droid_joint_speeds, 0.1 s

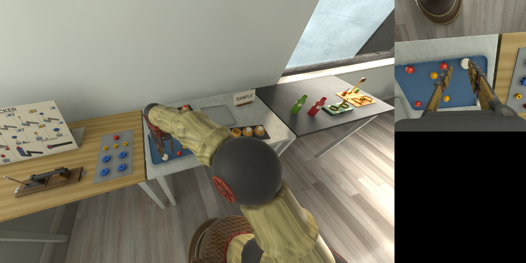R joints -47 -3 50 69 0 63 24, 424 421 88, 0 0 -100, -39 92 0, 43. Torso joints 101. Base. Camera 51 206 728, 64 8 -77, 13 -99 0

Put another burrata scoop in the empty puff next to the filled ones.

[-0.04, 0.13, 0.01, -0.05, 0.03, -0.01, -0.05, 0.67, 0.000, 0.000, 0.000, 0.00]
